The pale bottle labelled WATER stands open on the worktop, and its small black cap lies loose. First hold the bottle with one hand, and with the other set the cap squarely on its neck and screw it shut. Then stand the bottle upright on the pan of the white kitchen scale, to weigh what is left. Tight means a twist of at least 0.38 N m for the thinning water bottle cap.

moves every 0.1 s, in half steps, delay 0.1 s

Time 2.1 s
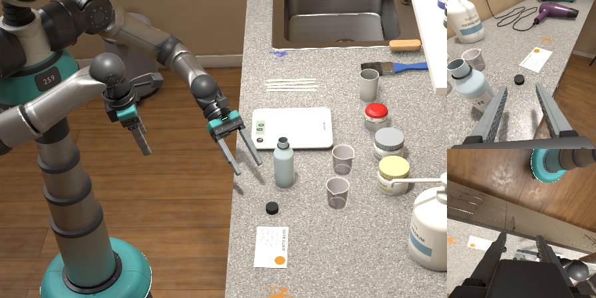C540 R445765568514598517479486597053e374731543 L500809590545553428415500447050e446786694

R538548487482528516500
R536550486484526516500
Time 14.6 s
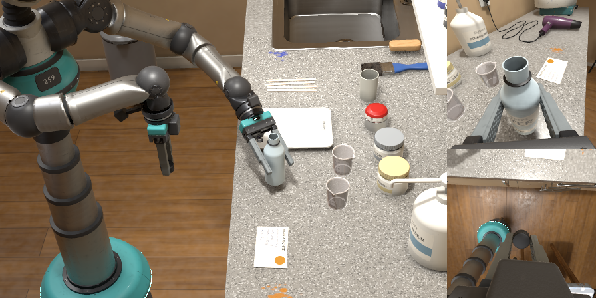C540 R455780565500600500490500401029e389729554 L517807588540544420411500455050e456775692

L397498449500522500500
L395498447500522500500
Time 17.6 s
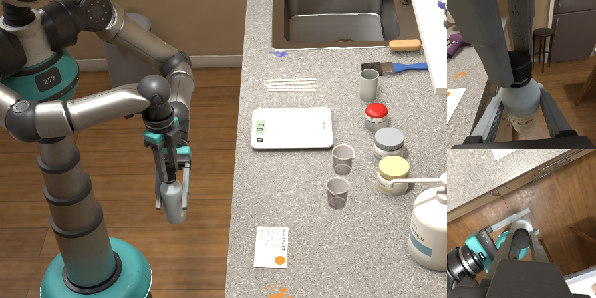C540 R455786564501600500438500422029e388732554 L454805557496544410400500505050e451787677

R498504498500612500500
R500504500500612500500
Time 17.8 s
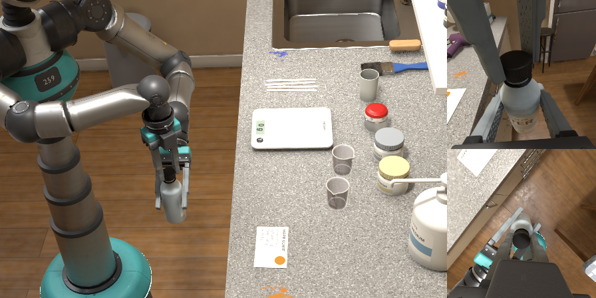C540 R455786564500600500412500453029e388732554 L454804557496544410400500505050e451787677

R500504500500612500500
R500502500500614500500
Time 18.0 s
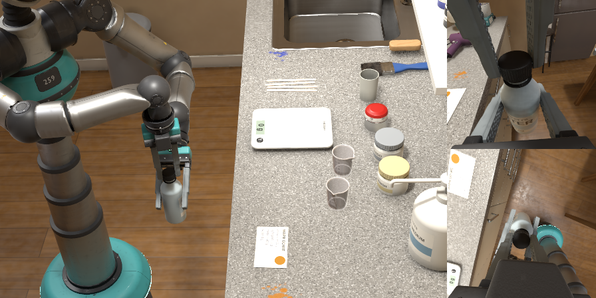C540 R455786564500600500400500493029e388733554 L454805557496544410400500505050e451787677

R500502500500612498500e500510498
R498504500502612498500
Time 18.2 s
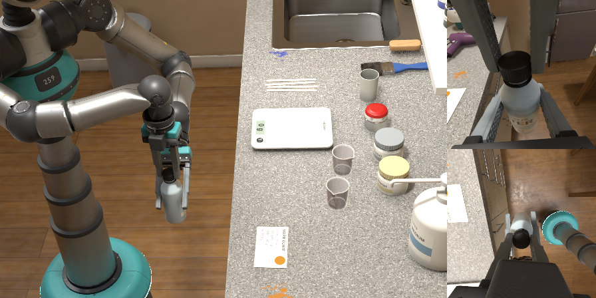C540 R455786564500600499406500534029e389733554 L454804557496544410400500504050e451787677

R498504500502612498500
R500502500500612500500
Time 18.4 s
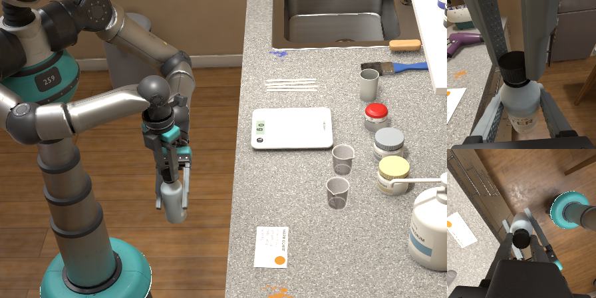C540 R455786564500600500427500569029e388734554 L454805557496544411400500505050e451787677

R500502500500612500500
R502504500500612498500
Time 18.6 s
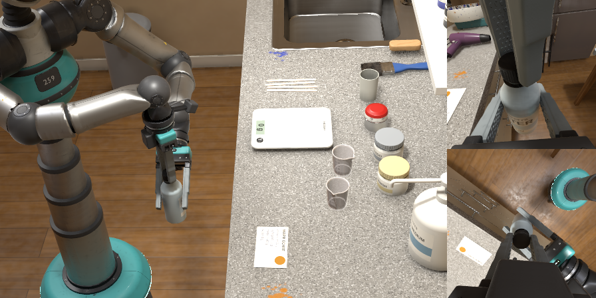C540 R454786564500600500460500592029e389734554 L454804557496544410400500505050e451787677

R500504500500614498500
R500504500500614498500
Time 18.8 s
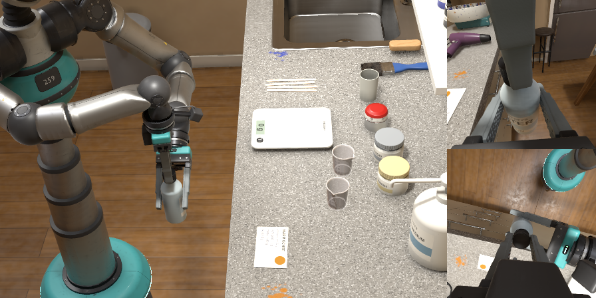C540 R454786564500600500501500600029e389734554 L454805557496544411400500505050e451787677

R502504500500612498500
R502504498500612498500
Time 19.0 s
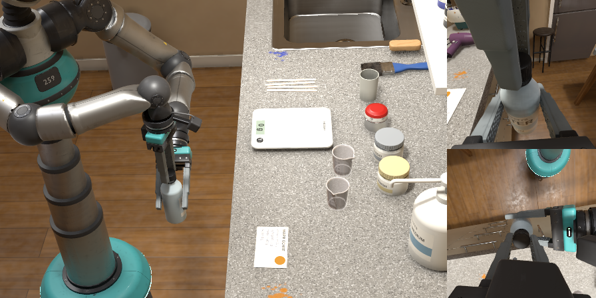C540 R454786564500600500541500591029e389735554 L454805557496544410400500505050e451787677

R502504498500612498500
R500504498500612498500
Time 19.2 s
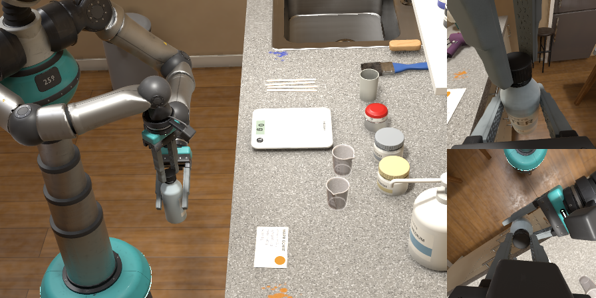C540 R454786564499600500574500567029e389735554 L454805557496544411400500505050e451787677

R500502498500612498500e500514500
R500502498500612498500
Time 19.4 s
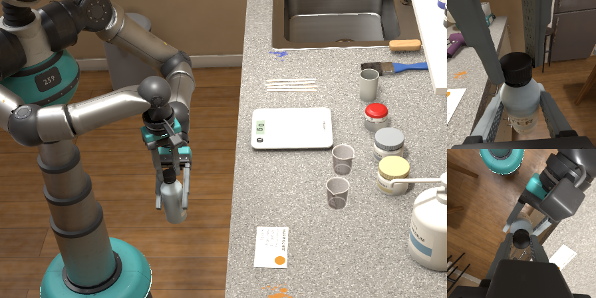C540 R454787564500600501595500532029e389735554 L454805556496544410400500505050e451787677

R502504498500610498500 L500498502
R502504498500606500500
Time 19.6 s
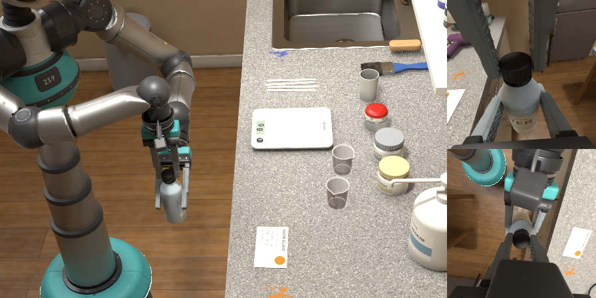C540 R454787564500600501600500492030e389737554 L454804556495544410400500506050e452787677

R502502500500592500500 L502498502500496500490
R502502502500582498500 L502498500498496500490
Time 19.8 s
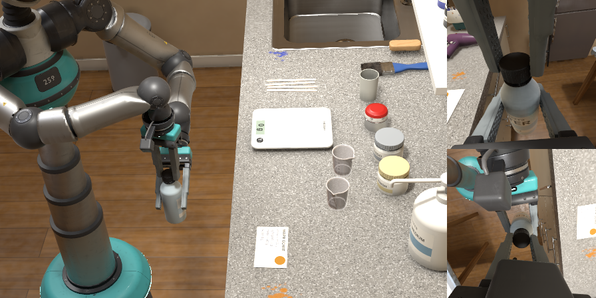C540 R454787564500600500591500459030e389737555 L454805557494544411400500506049e452787677

R502502502500566498500 L502498500498496500490
R502502500500550500500 L502498500500494498500
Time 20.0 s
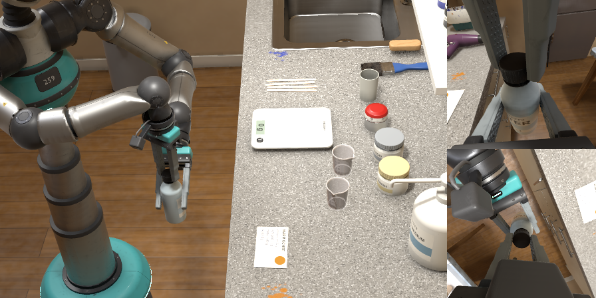C540 R454787564500600500577500437030e389738555 L454804557494543410400500507049e452786677

R502502500500530500500 L502498502
hold
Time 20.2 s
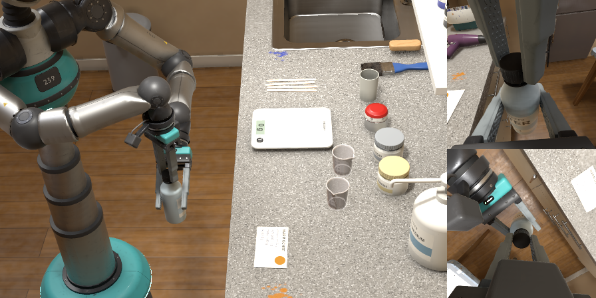C540 R454787564499600500568500426030e389738555 L454804557494544410400500506049e452787677

L500498500500496500500
hold
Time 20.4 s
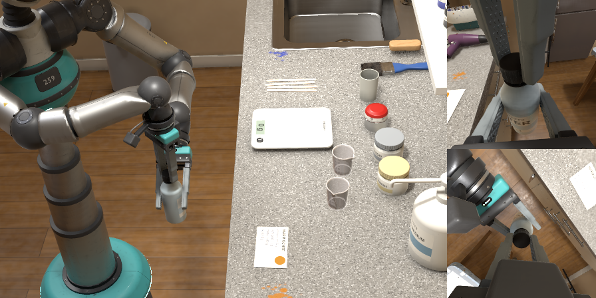C540 R454787564499600500566500425029e389738555 L454804557495544410400500506049e452787677

hold
hold
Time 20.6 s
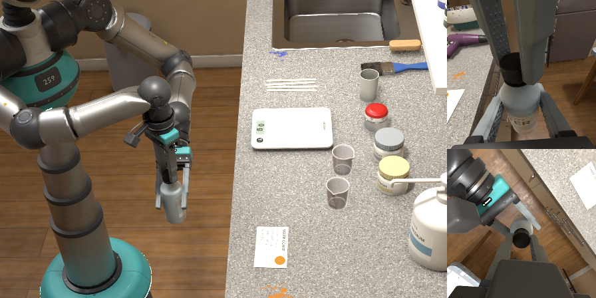C540 R454787564499600500566500425029e389738555 L454804557494544410400500506049e452787677

R502502500500526498500
R502502500500544498500
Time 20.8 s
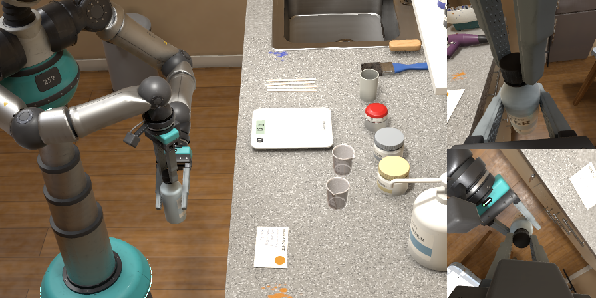C540 R454787564499600500565500424029e389738555 L454804557494544410400500506049e452787677

R502502500500536498500
hold
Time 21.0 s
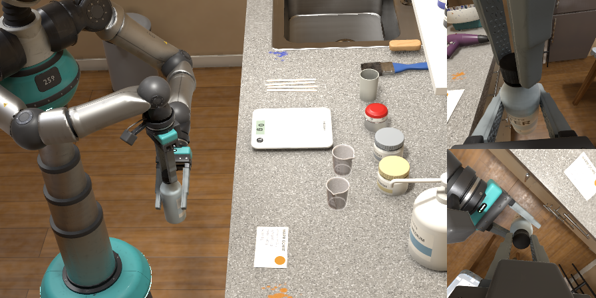C540 R455787564500600500552500415030e389738555 L454804556494544410400500506049e452787677

hold
R500502498500504500516
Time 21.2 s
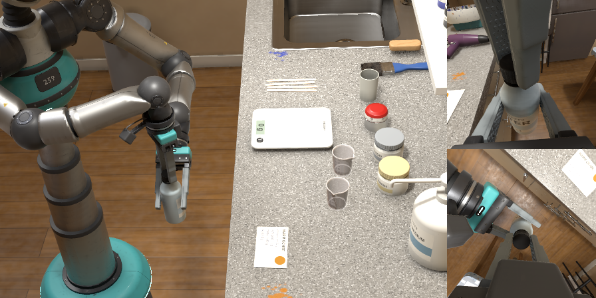C540 R455787564500600500550500414030e389738555 L454804557494544410400500506049e452787677

hold
hold
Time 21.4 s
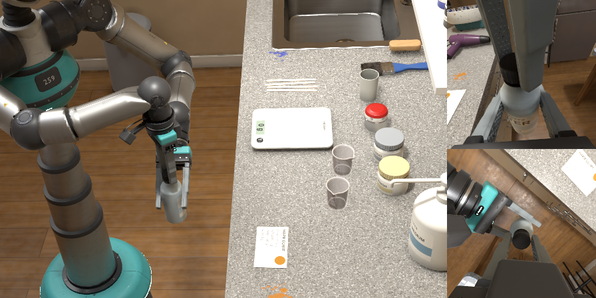C540 R455787564500600500549500413039e389738555 L454804556496544410400500505049e452787677

hold
R500496502500500500505
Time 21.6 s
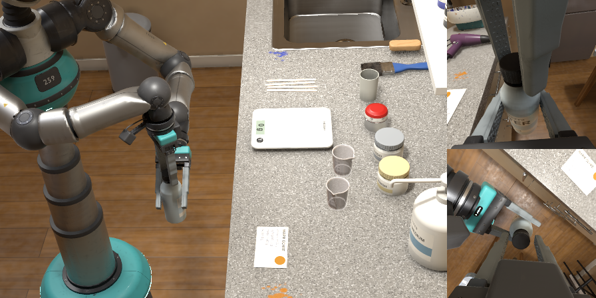C540 R454787564500600500549500413046e389739555 L454804557496544410400500504049e451787677

R500478502
R500456500500500500507 L502500502
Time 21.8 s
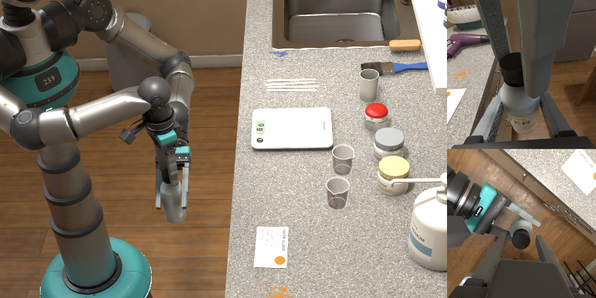C540 R454786564500600500549500413051e389738555 L454804557496544410400500504049e451787677

R500442500 L510498510500498500500
R500440500 L522498522500494500500
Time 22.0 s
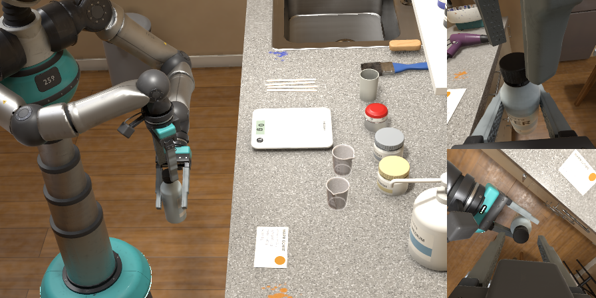C540 R455781564500600500549500413058e389736555 L454804557496544410400500504049e451787677

R500452500e502466504 L541498543500486500500
R500470502e498474502 L559496559500480500500
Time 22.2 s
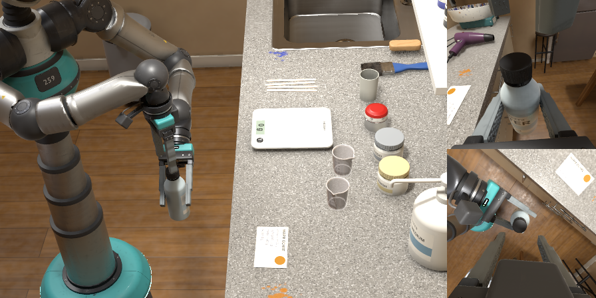C540 R455775564500600500549500413058e390732556 L457804560499544410400500501049e451787679

Re498482500 L573494571500478500500
R500496500500500500503 L579494577500476500500
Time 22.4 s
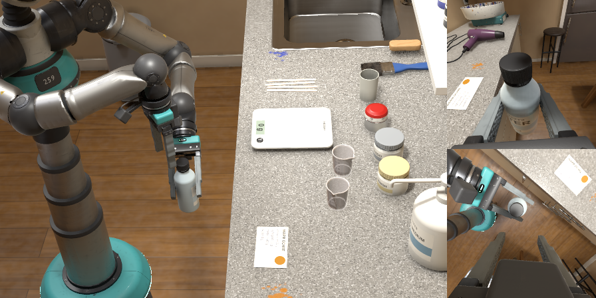C540 R455772564500600500549500413058e390729556 L464804567506544410400500493049e451785685

L583494579500474500500
L581496579500474500500
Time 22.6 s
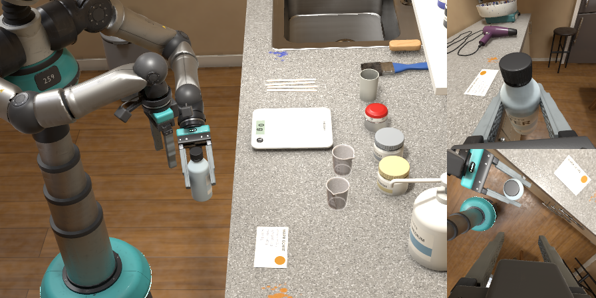C540 R455772564500600500549500413061e390728556 L473803575514544411401500484049e451781692

L581494579500474498500
L579496579500474500500
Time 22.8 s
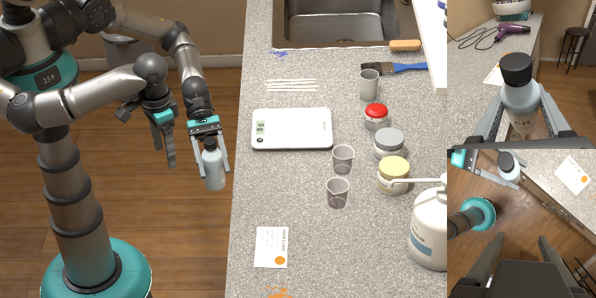C540 R455772564500600500549500413061e390728556 L482803584522544413403500475049e450778699

L581496581500474500500e491470548
L581496581500474500500e491472542
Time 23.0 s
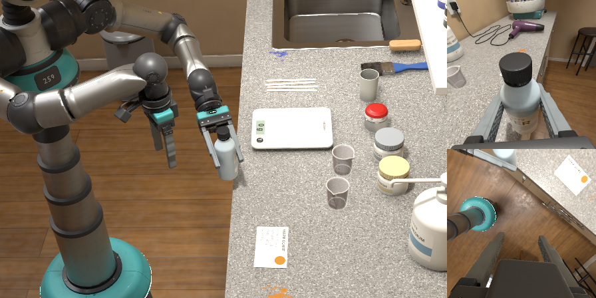C540 R455772564500600500549500413061e390728556 L490802592530544415406499466049e448775705

L579494579500474500500e488476534
L579494579500474500500e486480528
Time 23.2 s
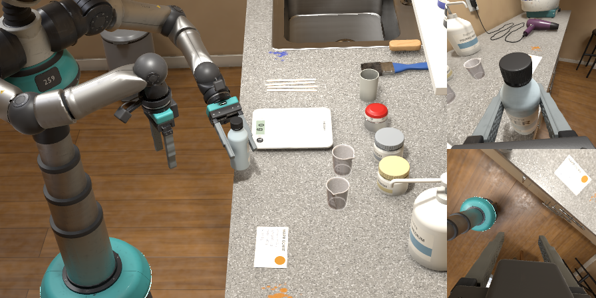C540 R455772564500600500549500413061e390729556 L499802601538544419410500457049e448771709

L581494581502474500500e488482524
L581496583502474500500e488486520
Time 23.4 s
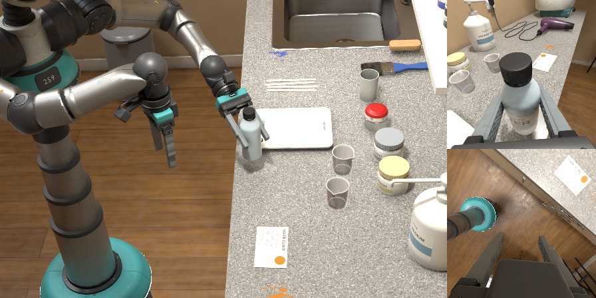C540 R455772564500600500549500413061e390728556 L507801609546544423414500449049e446769713

L579496581500474498500e490488516
L577496581500474498500
